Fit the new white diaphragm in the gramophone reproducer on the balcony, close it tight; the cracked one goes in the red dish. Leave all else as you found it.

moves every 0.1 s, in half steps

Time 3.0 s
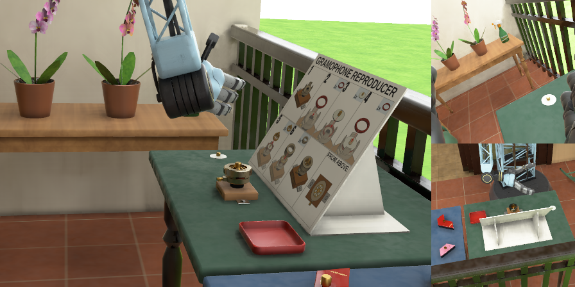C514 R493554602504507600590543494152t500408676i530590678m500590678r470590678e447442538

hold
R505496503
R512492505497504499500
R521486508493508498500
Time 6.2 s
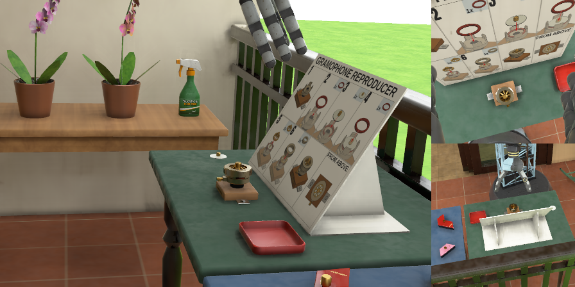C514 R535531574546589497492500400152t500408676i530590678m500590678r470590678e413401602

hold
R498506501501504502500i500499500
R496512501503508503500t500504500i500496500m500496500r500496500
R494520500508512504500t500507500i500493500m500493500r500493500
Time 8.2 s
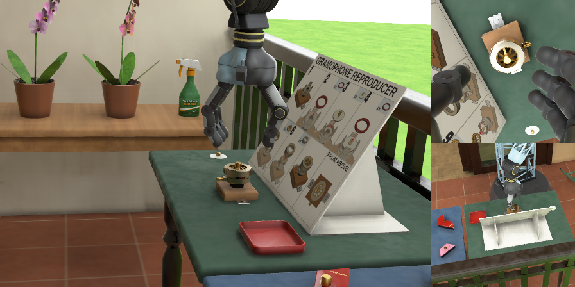C514 R519578572501600500403501524072t500450676i530545678m500545678r470545678e448435628

R487538500499516504500t500501500i500499500m500499500r500499500
R494532500t500502500
R496526499t500503500m500501500r500501500
R498518501
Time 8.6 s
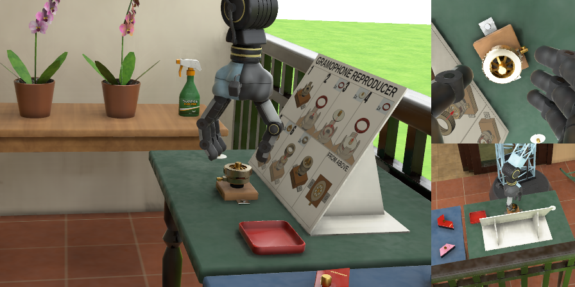C514 R517584572500600500404500528068t500452676i530544678m500544678r470544678e451439629

R500512500
hold
hold
hold
hold
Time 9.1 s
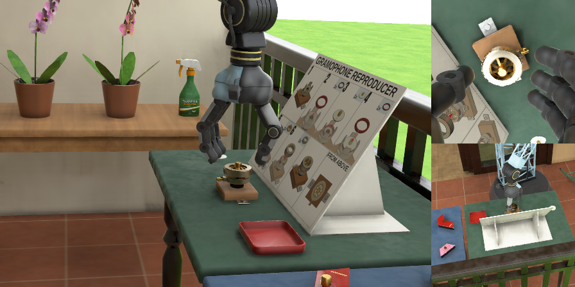C514 R517585572500600500404500528068t500453676i530544678m500544678r470544678e452440629

R501508502
R503516501
R503526501498500501500
R500528500
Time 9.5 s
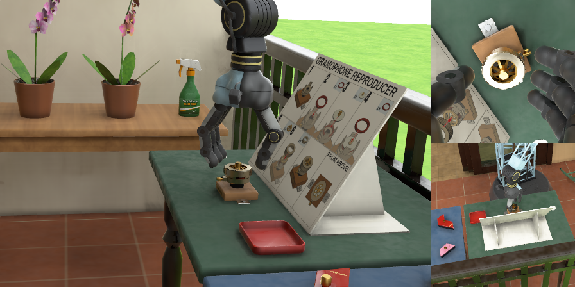C514 R518588572500600500404500528068t500453676i530544678m500544678r470544678e453442629

R499524503
R500514500
R500508500
R500502500
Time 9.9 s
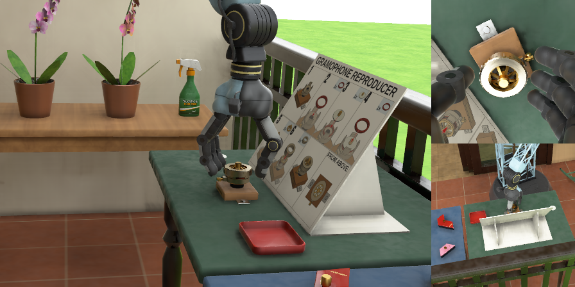C514 R518592572499600499404500528068t500453676i530544678m500544678r470544678e455444629

hold
hold
Rt500502500i500498500m500498500r500498500
Rt500505500i500495500m500495500r500495500
Rt500509500i500491500m500491500r500491500
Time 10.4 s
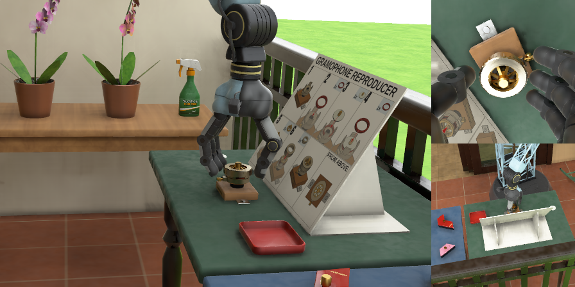C514 R518592572500600499404500528065t500455676i530543678m500543678r470543678e455444629

R500500500499502498500t500511500i500489500m500489500r500489500
Rt500512500i500489500m500489500r500489500
R500500500500500500500t500502499i500501500m500499500r500501500
Rt500507497i500501499m500496498r500501499
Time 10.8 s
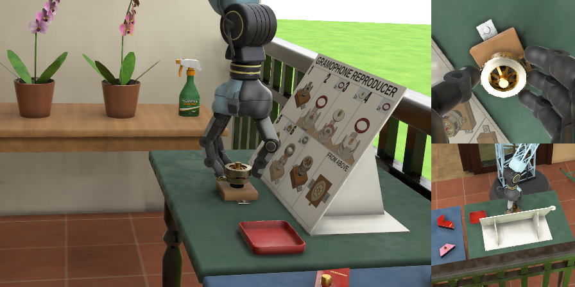C514 R518592572500600499404500529054t500461677i530533678m500539679r470533678e455444629

R500500500t500513496i500499499m500492498r500499499
Rt500514496m500491498
R500498500500496500500t500516496i500494499m500488498r500494499
R498498501500476500500i500495499m500487498r500495499
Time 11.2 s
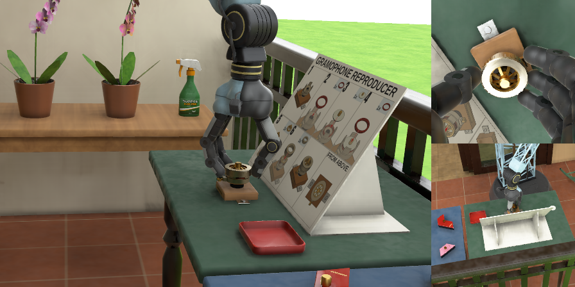C514 R518592572500600499403500525052t500463675i530530677m500539678r470530677e455444629

R498498501500450500500t500515497i500496499r500496499
R496498501502426499500i500497500m500486498r500497500
R496498501502410499500m500486498
R496500501500402500500t500514497m500485497
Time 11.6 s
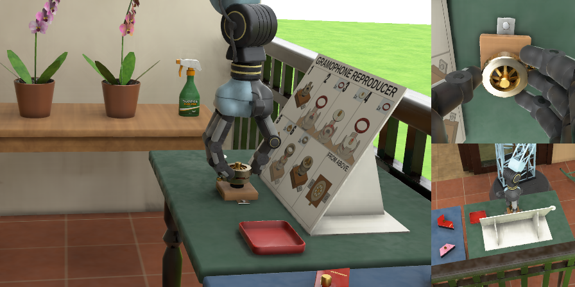C514 R518592573500600499404500470051t500464675i530526677m500538678r470527677e454440622

R496500501500398500500
R496500499501396502500
R496500499501396502500
R497500499503394501500
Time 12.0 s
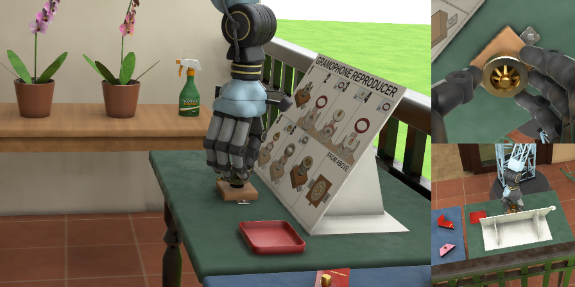C514 R518592573500600499443499418051t500464675i530526677m500538678r470527677e453435612

R497498499502394499500
R497500497502392499500
R497500497500392500500
R499500496501392502500
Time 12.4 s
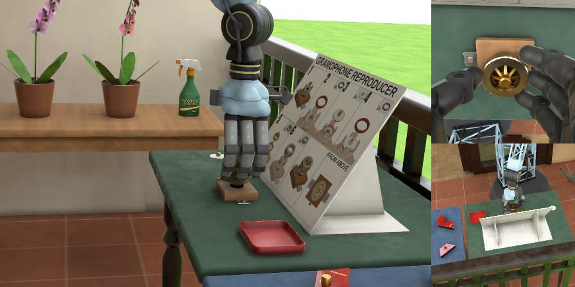C514 R518592573500600499528499404050t500465675i530526677m500538678r470527677e452431600

R499498496501390502500
R499498496503388501500
R499498496502388499500
R501500496502386499500
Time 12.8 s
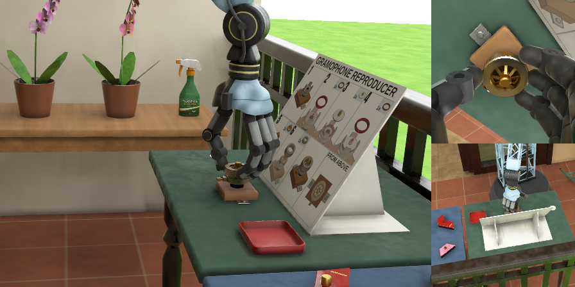C514 R517592573500600499589499455051t500465676i530526677m500538678r470527677e451429588

R501500497503386501500
R501498497501386502500
R501498497500388500500
R504500499503388501500
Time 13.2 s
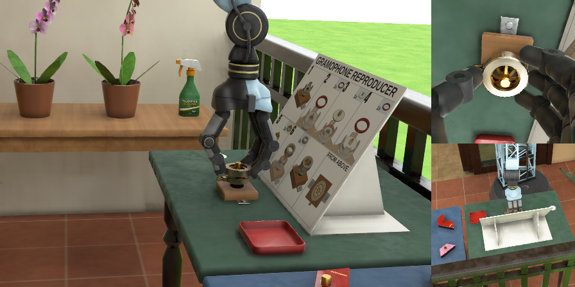C514 R517592572500600499593500536051t500465676i530526677m500538678r470527677e450429576

R504500499503386501500
R504498499501386502500
R503498501500390500500
R503500501502392499500
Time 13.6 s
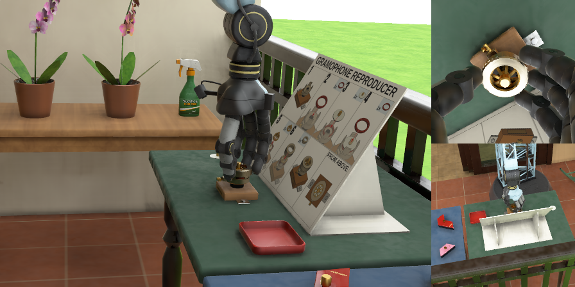C514 R517592572500600499546501589051t500464676i530526677m500538678r470527677e448430564

R503498501503392501500
R503498501501392502500
R503498503500394500500e494518441
R501498504500396500500
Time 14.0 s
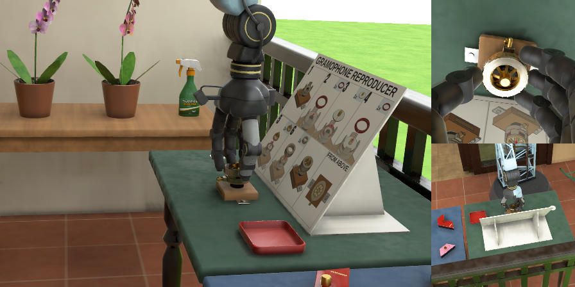C514 R518592572500600499460501592051t500464676i530526677m500538678r470527677e447433551

R501500504502398499500
R501498504502400499500
R499498503500402500500
R499498503500402500500
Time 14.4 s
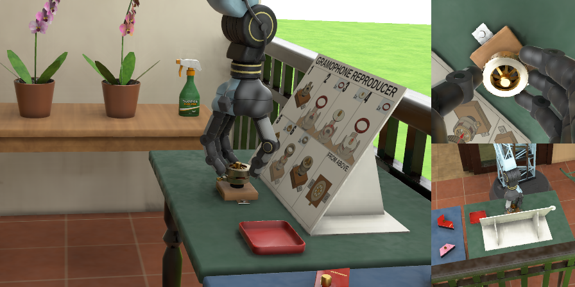C514 R518592572500600499409500541051t500465676i530526677m500538678r470527677e446438540

R499498503500406500500
R499500503501420502500
R499498503501440502500
R498498501502466499500
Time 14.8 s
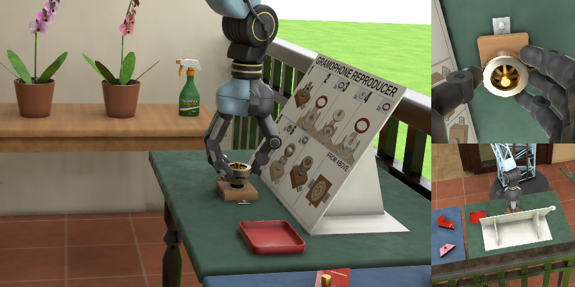C514 R518592573500600499401500489051t500465676i530526677m500539679r470527677e445443533

hold
hold
R500500500500500500500
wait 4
R498498501t500507499m500491499
R498498501500502500500t500501500m500499500
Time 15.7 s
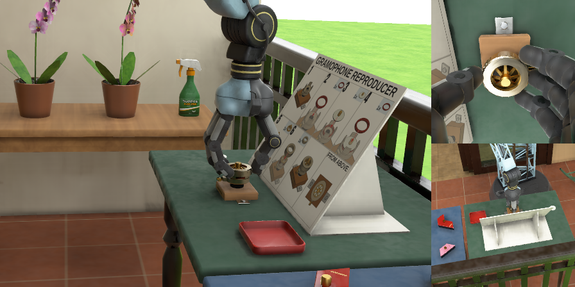C514 R518592572500600500401500487051t500465676i530526677m500539679r470527677e445443532

Rt500499500i500501500m500501500r500501500
hold
Rt500500499i500502500m500501500r500502500
Rt500499500i500502500m500501500r500502500
Rt500496500i500505500m500504500r500505500
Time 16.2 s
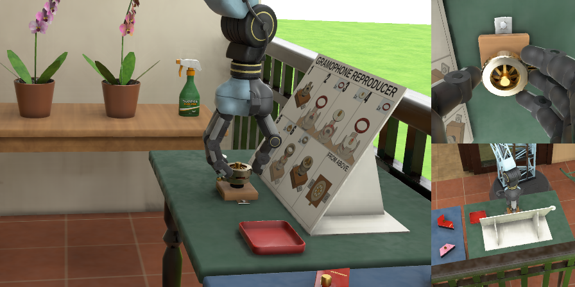C514 R518592573500600500401500487055t500462676i530528677m500541679r470529677e445443532

R500500500500504500500t500492500i500513501m500507500r500512501
R499500498500524500500t500490500i500515501m500508499r500514501
R499500498500548500500t500493500m500505499r500512501
R498500501498572501500t500497500m500501499
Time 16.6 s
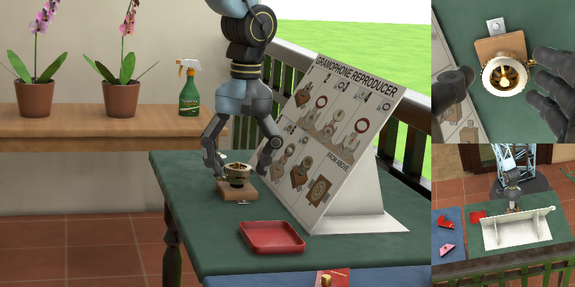C514 R518592572500600500401500512071t500454676i530542678m500548678r470543678e445441534

R498500501498590501500i500503500m500499500
R500498500500596500500m500498500
R500498500499596498500m500497500
R499500498499598498500
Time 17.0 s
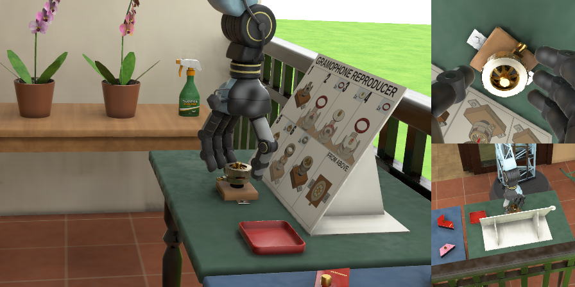C514 R518592572500600500433501574069t500454676i530544678m500546678r470544678e446436545

R498500501500600500500
R499498498500600500500
R500498500498602501500
R499500503498606501500
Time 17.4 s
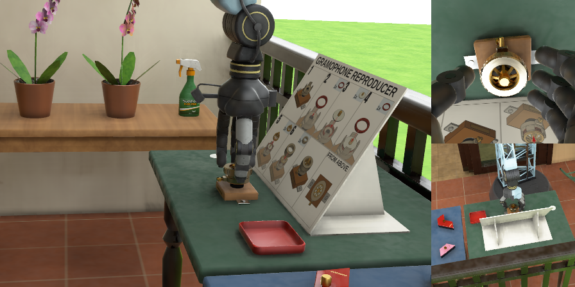C514 R518592572500600499503501600068t500454676i530544678m500545678r470544678e448432556

R498500501500606500500
R497500499500606500500e505490547
R498500501498608501500
R501500502498610501500
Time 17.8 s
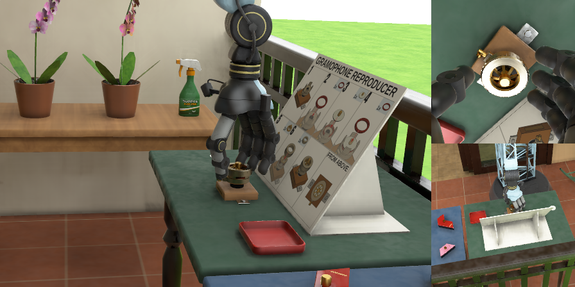C514 R517592572500600500575501567068t500454676i530544678m500545678r470544678e449430567

R501498502499610498500
R500498500499610498500
R498500501498610501500
R499502503498612501500
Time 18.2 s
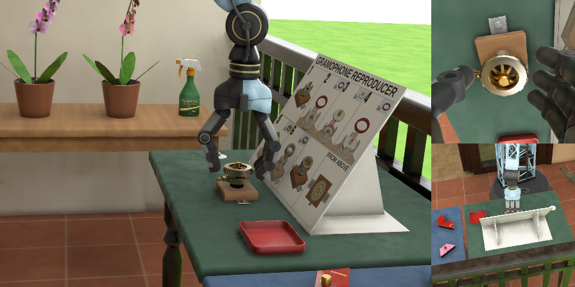C514 R517592572500600500599500490068t500454676i530544678m500545678r470544678e450429580

R499500503500612500500
R500500500500610500500
R500500500498610501500
R501500502497610499500
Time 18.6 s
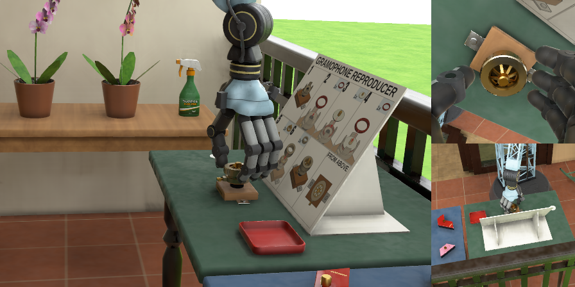C514 R517592573500600500559500419068t500454676i530544678m500545678r470544678e452430592

R501498502497608499500
R500500500498608501500
R502502499500606500500
R502502499497604499500
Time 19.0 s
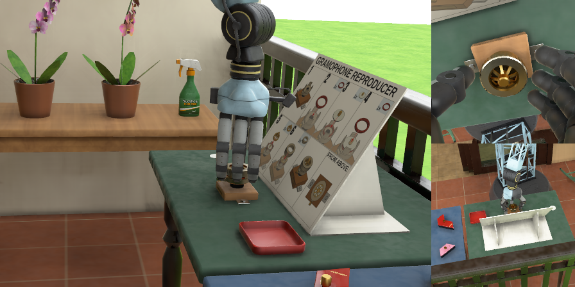C514 R518592573500600500483500401068t500454676i530544678m500545678r470544678e453432604

R500498500497604499500e504516551
R501500502498602501500
R499500498500600500500
R502500499499598498500
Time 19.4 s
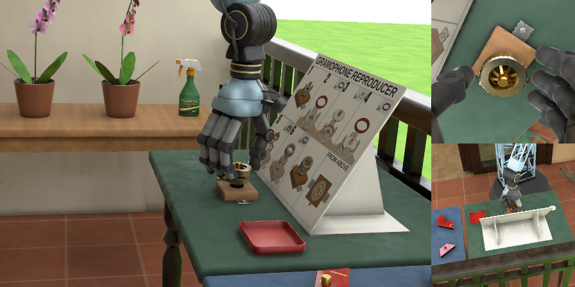C514 R518592573500600500420500441068t500454676i530544678m500545678r470544678e454436615

R500500500498596501500
R500502500498596501500
R500502500498594501500
R499500498500580500500
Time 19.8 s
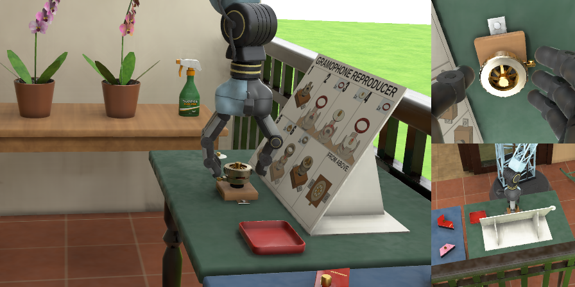C514 R518592573500600500400500507068t500454676i530544678m500545678r470544678e454442626

R499500498499562498500
R499500498500536500500
hold
hold
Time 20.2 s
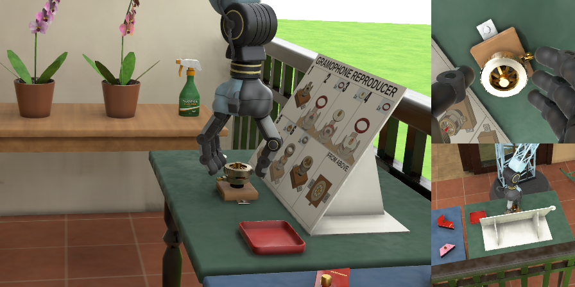C514 R518592572500600500404500529068t500454676i530544678m500545678r470544678e455444629

hold
Rt500502500i500499500m500498500r500498500
Rt500505500i500495500m500495500r500495500
Rt500509500i500492500m500492500r500491500
Rt500511500i500489500m500490500r500489500
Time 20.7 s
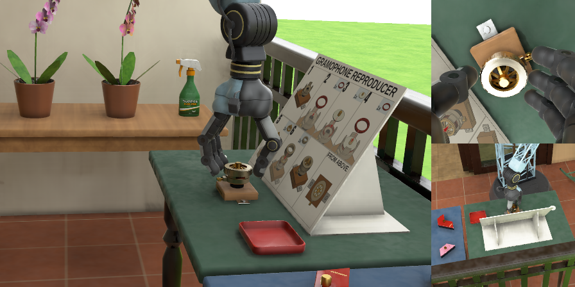C514 R518592572500600500404500528057t500459676i530539678m500540678r470538678e455444629

Rt500502500i500499500m500499500r500499500
R500500500500496500500t500504499i500499500m500498500r500499500
R500500500500476500500t500507498i500499500m500496499r500499499
R500500500500452500500t500510498i500496500m500494499r500496499
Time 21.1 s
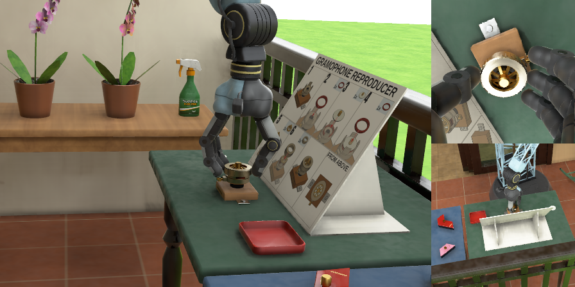C514 R518592572500600500401500517053t500462676i530536678m500539678r470535678e455443628

R500500500500428500500i500497499
R499500503500410500500t500510498i500496499m500492499r500496499
R498500501500402500500t500510498m500491499r500496500
R496498501502402499500i500497500
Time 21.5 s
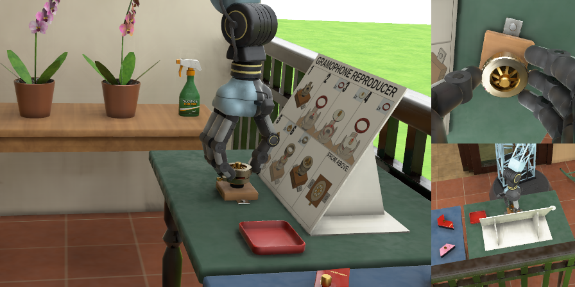C514 R518592573500600499412500453052t500463676i530532677m500539678r470531677e454439620

R496500501502402499500t500510498m500490499
R497500499500400500500
R497500499501398502500
R496500499501396502500
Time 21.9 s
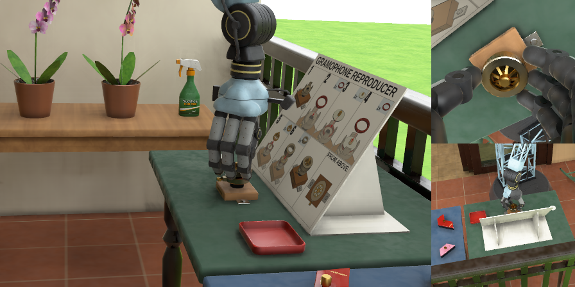C514 R518592573500600499468499405052t500463676i530530677m500539678r470529677e453434610

R497500499502394499500
R497500499502394499500
R497500499503394501500
R497500497501390502500
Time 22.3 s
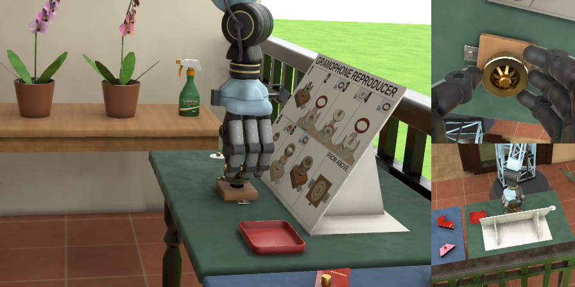C514 R518592573500600499545499411052t500464676i530530677m500539678r470529677e452430598

R499500496503388501500
R499500496503388501500t500511498i500499500m500489498r500498500
R499500496503388501500
R501500497502388499500
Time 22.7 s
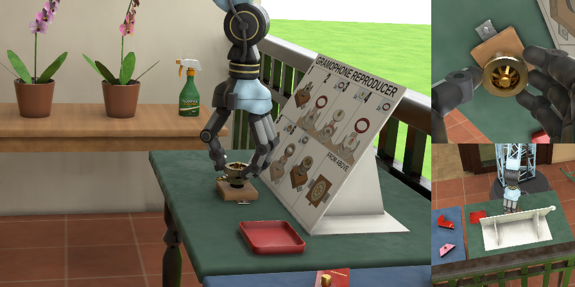C514 R517592573500600499593500464052t500464676i530530677m500539678r470528677e451429586

R501500497502388499500
R501500497501388502500
R501500497501388502500
R502500499501388502500
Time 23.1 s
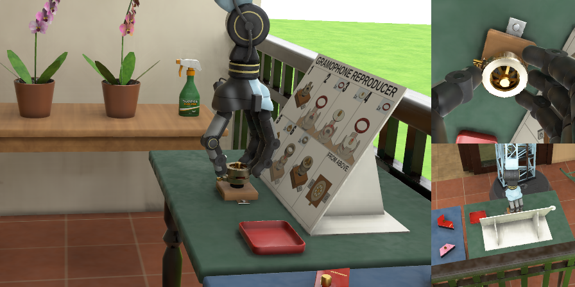C514 R517592572500600499584500554052t500464676i530529677m500539678r470528677e449429574

R502500499501390502500
R504500499501392502500
R503500501502392499500
R503500501502392499500
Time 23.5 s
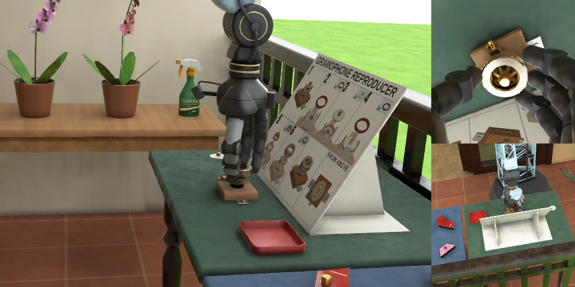C514 R517592572500600499519500598052t500464676i530529677m500539678r470528677e448430561

R503500501501394502500
R503500501501396502500
R501500502500398500500
R501500504500398500500
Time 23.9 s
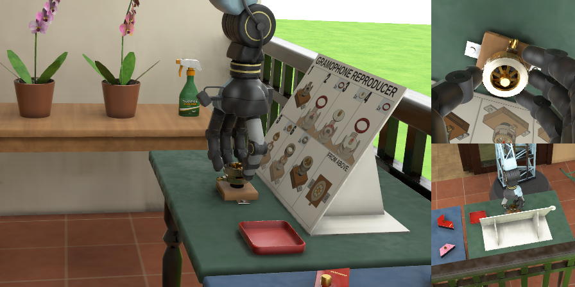C514 R518592572500600499445501583052t500464676i530529677m500539678r470528677e447434550

R501500504501398502500e494526441
R501500504503400501500
R499502503502402499500
R499500503500406500500
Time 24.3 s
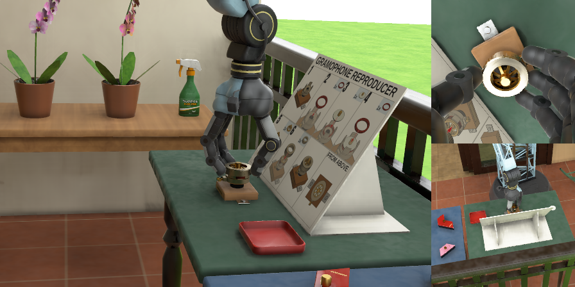C514 R518592572500600499403500524052t500464676i530529677m500539678r470528677e445439538

R499500503500420500500
R499502503500440500500
R498500501500468500500
R498500501
